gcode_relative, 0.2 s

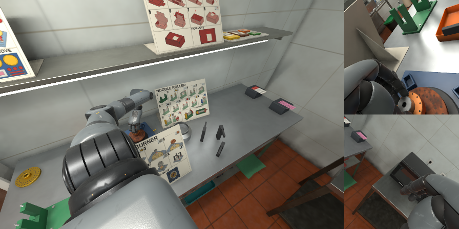R 510 -330 586, 0 0 -100, 100 0 0, 96, tips 17 -13 122, 29 106 123, 6 107 125, -18 107 121. L 231 665 117, -1 0 -100, 66 75 0, 22, tips 16 -27 124, 25 -66 125, 6 -65 125, -13 -41 67. Base. Head 54 43. Camera 98 67 768, 43 60 -68, 81 -58 0

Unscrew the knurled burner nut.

T2 G91 G1 X-0.5 Y0.0 Z-0.3 A0.0 B0.0 C1.4 S3.6
T2 M100 (thumb) 4.0 -27.5 -15.6
T2 M100 (index) -1.5 14.4 -6.3
T2 M100 (middle) 0.0 13.7 -7.6
T2 M100 (ring) 0.0 0.0 -1.6
